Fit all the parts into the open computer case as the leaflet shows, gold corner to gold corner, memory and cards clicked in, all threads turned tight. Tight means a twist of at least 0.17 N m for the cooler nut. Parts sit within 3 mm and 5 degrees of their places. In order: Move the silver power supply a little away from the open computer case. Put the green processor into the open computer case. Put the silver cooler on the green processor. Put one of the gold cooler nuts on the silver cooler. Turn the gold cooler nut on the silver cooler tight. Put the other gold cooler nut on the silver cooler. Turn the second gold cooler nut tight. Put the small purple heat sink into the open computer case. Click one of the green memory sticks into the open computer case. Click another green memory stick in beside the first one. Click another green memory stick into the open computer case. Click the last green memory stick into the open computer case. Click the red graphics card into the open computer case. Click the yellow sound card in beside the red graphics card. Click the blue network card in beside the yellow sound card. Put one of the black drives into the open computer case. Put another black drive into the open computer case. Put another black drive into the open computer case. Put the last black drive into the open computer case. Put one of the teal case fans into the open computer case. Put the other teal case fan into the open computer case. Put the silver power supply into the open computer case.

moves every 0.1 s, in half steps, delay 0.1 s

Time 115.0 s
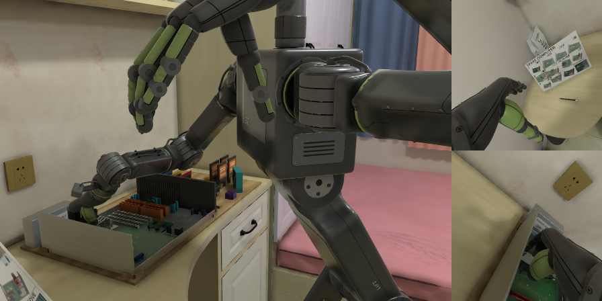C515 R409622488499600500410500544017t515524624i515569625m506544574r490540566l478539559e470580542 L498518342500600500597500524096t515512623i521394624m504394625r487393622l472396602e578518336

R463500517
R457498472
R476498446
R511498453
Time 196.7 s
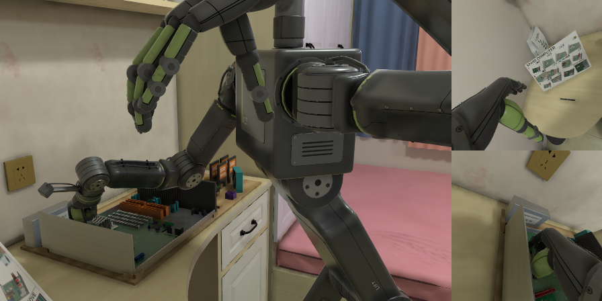C515 R405622487498600499442500582006t511532623i520562625m507545563r490543556l478542551e472587522 L498518342500600500597500524096t515512623i521394624m504394625r487393622l472396602e578518336

Rt499493500i499505500m500500501r500500501l500500501
Rt502490500i498508499m500499505r500498504l500498504
Rt504493501i497508500m500498507r500499504l500499503
Rt504497501i497502500m500498508r500498506l500499504
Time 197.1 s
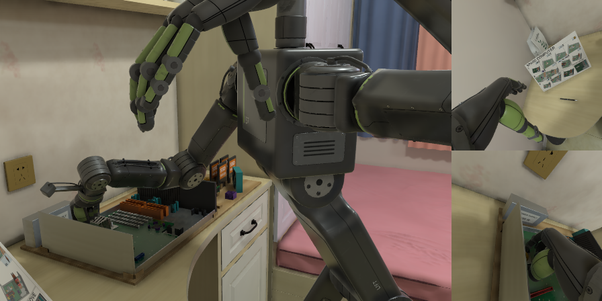C515 R406622488499600499443500582019t511523624i517570625m507544566r490542558l478541553e473587522 L498518342500600500597500524096t515512623i521394624m504394625r487393622l472396602e577518336

R500498503500488500500i499499500m500500506
R500498503500450500500t502501500m500501504r499500504l501498504e507494554
R502500503500416500500i500499500r500500502
R503500505500404500500r500500502l501499503
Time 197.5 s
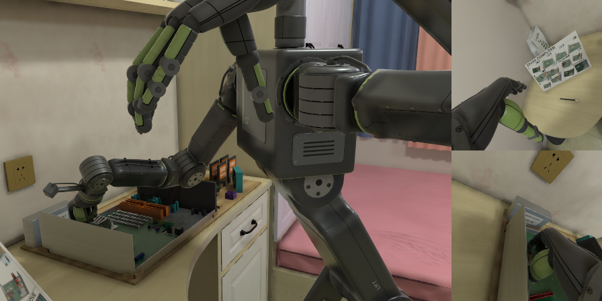C515 R405622488499600500430500572020t514522624i515571625m507543573r490540563l478540556e473587527 L498518342500600501597500524096t515512623i521394624m504394625r487393622l472396602e577518336

R502498503498400501500r500500502e512468602
R500496500498398501500r500500502
R501496502498412501500
R501496502497450500500
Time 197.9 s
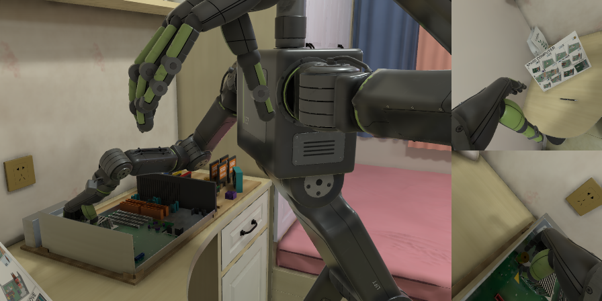C515 R405622488500600500400500497020t515523624i515571625m507544574r490541566l479539559e476578552 L498518342500600500597500524096t515512623i521394624m504394625r487393622l472396602e577518336

hold
hold
hold
Rt500504500i500495500
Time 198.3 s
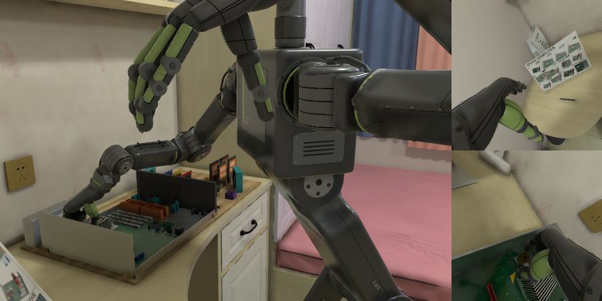C515 R406622488500600499401500483020t515523624i515571625m507544574r490540566l479539559e476577554 L498518342500600500597500524096t515512623i521394624m504394625r487393622l472396602e578518336

hold
Rt500504500i500495500
Rt500504500i500495500
Rt500504500i500495500
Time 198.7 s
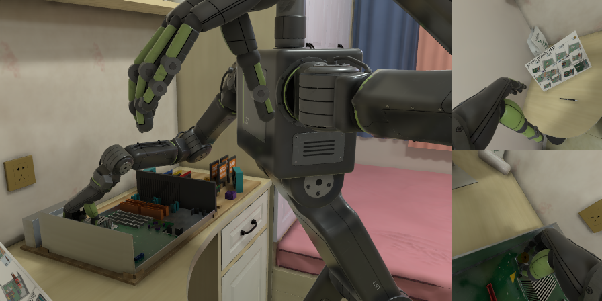C515 R406622488500600499401500483014t515526624i515566626m507544574r490540566l479539559e476577554 L498518342500600500597500524096t515512623i521394624m504394625r487393622l472396602e578518336

Rt500504500i500499500
Rt500501500i500496499
Rt501516495i503481493m500500499r500500498l500500499
Rt503531487i506467485m500500497r500500497l500500497
Rt505539481i509460478l501500497
R501498502500506500500i508461479m500500497r500500497
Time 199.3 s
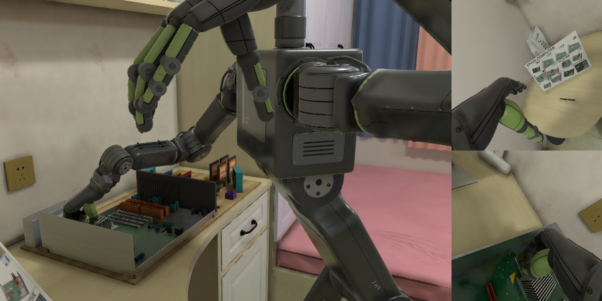C515 R405622488500600499401500484007t516531624i515562625m507544571r490540564l479539557e476577554 L498518342500600500597500524096t515512623i521394624m504394625r487393622l472396602e577518336

R503498500500520500500m500500497r500500497l501501498
R503498500500534500500m500500497l500500498
R501500502500542500500m500500497r500500497l500500498
R501500502500542500500i508461478m500500497l500500498
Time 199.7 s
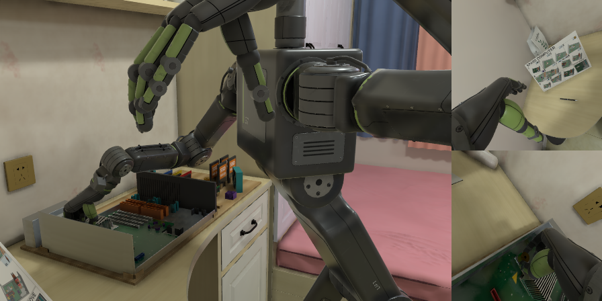C515 R406622488500600498400500502007t513532624i516563625m507544568r490540561l479539555e476580551 L498518342500600500597500524096t515512623i521394624m504394625r487393622l472396602e578518336

R501500502502538499500m500500497r500500497l500501498
R501500504502534499500e492510471
R502498506500528500500t513537482i507462479m500500497r499501498l500501498
R503498505500524500500
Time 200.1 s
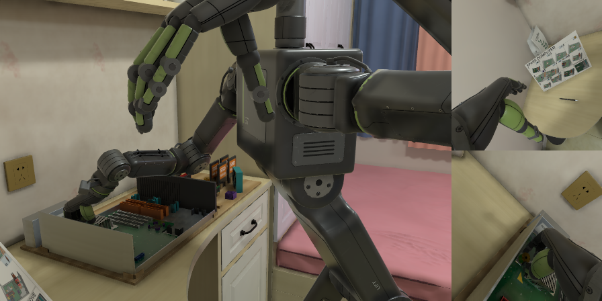C515 R405622487500600498404500529006t508532623i516562625m507544565r491540558l479540553e475583543 L498518342500600500597500524096t515512623i521394624m504394625r487393622l472396602e577518336

R503500505502524499500
R503500505502524499500t517537481m500501499r500501499l500501499
R503498505502522499500
R505498507502520499500
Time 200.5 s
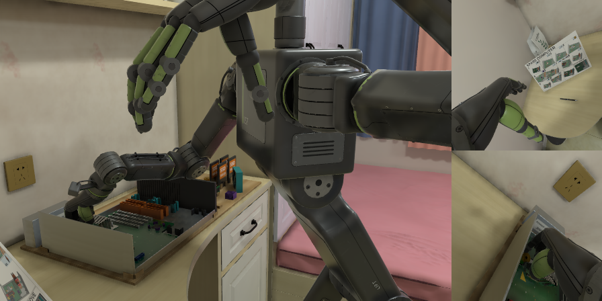C515 R405622487499600499411500547005t506533623i518561625m507545563r490542557l478541551e475586537 L498518342500600500597500524096t515512623i521394624m504394625r487393622l472396602e577518336

R505498507502520499500t520537481r500502499
R505498507502520499500
R505498507500520500500t522537481
R505498507499518498500
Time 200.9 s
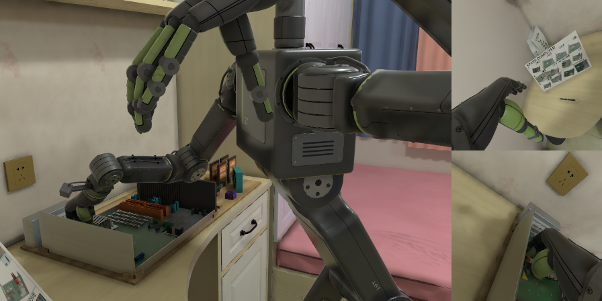C515 R405622488499600499418500557005t505533622i518561625m507545562r490543556l478542551e474586533 L498518342500600500597500524096t515512623i521394624m504394625r487393622l472396602e577518336

R506498505500512497500t524538480i506464480
hold
hold
hold
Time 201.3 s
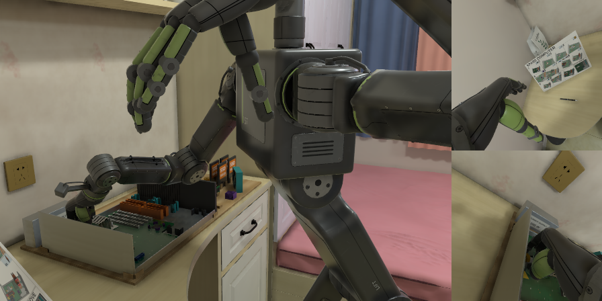C515 R405622488499600499421500562005t505533623i517561625m507545562r490543556l478542551e474587531 L498518342500600500597500524096t515512623i521394624m504394625r487393622l472396602e578518336

Rt518526490i503474489
Rt504506499i500494498
Rt500499500i500501500
Rt500496500i500503500
Rt501491500i500505500m500500501r500499501l500500501
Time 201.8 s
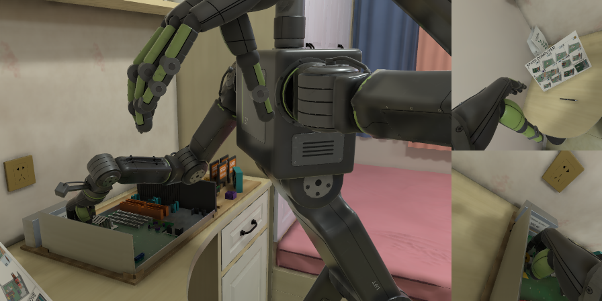C515 R405622488499600499422500563009t505531623i518565626m507545562r490543556l478542551e474587531 L498518342500600500597500524096t515512623i521394624m504394625r487393622l472396602e578518336

Rt506490501i499508500m500499505r500498504l500499503
Rt508493501i498508499m500499506r500499503l501497504
Rt507498501i498503499m499500506r500498506l501498505
R500490503t504500501i498499500m499500506r500499504l500499503
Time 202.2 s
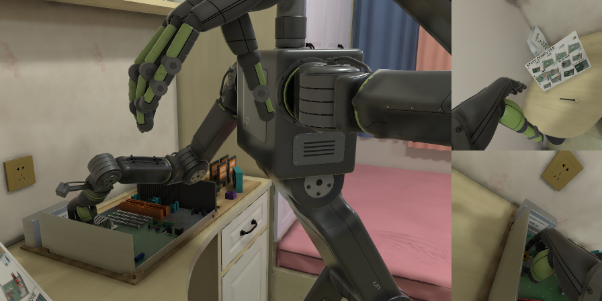C515 R406622488500600499422500563022t512522624i516573625m507544568r490541560l479539555e474587531 L498518342500600500597500524096t515512623i521394624m504394625r487393622l472396602e577518336

R499464506t502501501m500500505r500500504l500500502
R499440523t502501500m500499504r500500502l500500502
R497434564i500499500m500500502r500500502e492476550
R493442603t501500500r500500502l501500502e503470579
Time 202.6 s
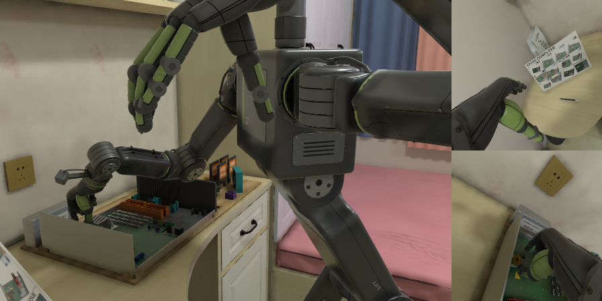C515 R405613492500600499422500562020t514523624i515572626m506543573r490541564l478539557e472585532 L498518342500600500597500524096t515512623i521394624m504394625r487393622l472396602e577518336

R490450623m500500501r500500502e515470590
R492458626l500500502e521468588
R493462623r500499501l500500501
R492464616
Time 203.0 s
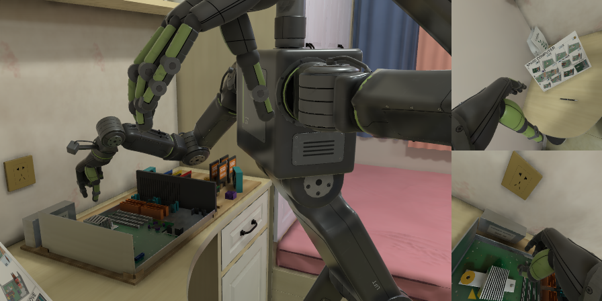C515 R403603518500600499422500562020t515523624i515571625m506543574r490541566l479539559e475579551 L498518343500600500597500524096t515512623i521394624m504394625r487393622l472396602e577518336

R493470601
R494476578
R497484551
R499490530
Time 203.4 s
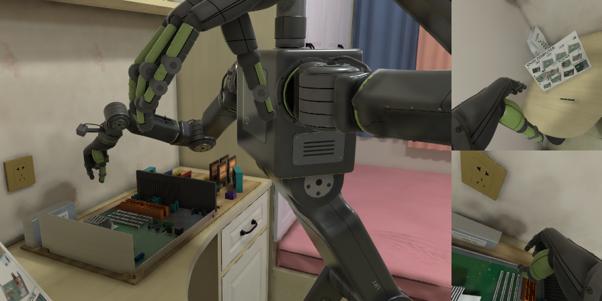C515 R402597538500600499422500562020t515523624i515571625m506543574r490540566l479539560e481572564 L498518343500600500597500524096t515512623i521394624m504394625r487393622l472396602e577518336

R499494513
hold
hold
R501500502 B500500498
B499501490
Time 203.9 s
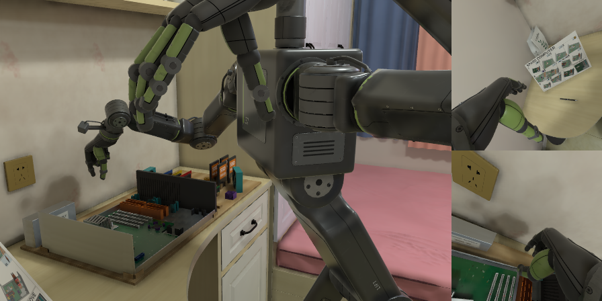C515 R402596540500600499422500562020t515523624i515571625m506543574r490540566l479539560e482570567 L498518342500600500597500524096t515512623i521394624m504394625r487393622l472396602e577518336

B498502477
B496503462
B495504450
B494505440
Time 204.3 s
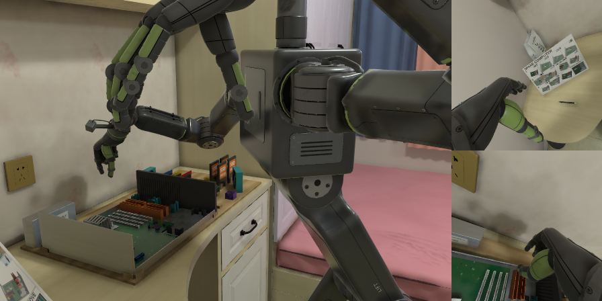C515 R408596549500600500426500567020t515523624i515571625m506543574r490540566l479539560e490570570 L491518345500600500599500517096t515512623i521394624m504394625r487393622l472396602e570518333

B494506433
B493506429
B493506429
B494506431
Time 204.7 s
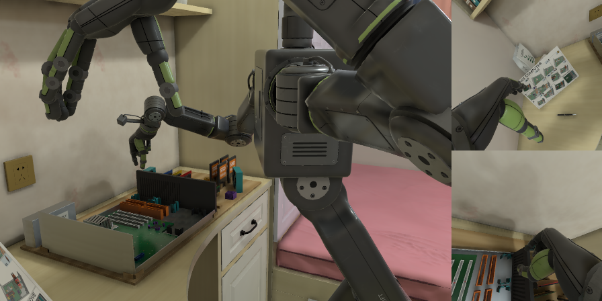C515 R431596572500600500441500581020t515523624i515571625m506543574r490540566l479539560e515570576 L472518355500600500600500497096t515512623i521394624m504394625r487393622l472396602e547518328

B494505436
B495504445
B496504457
B497503470
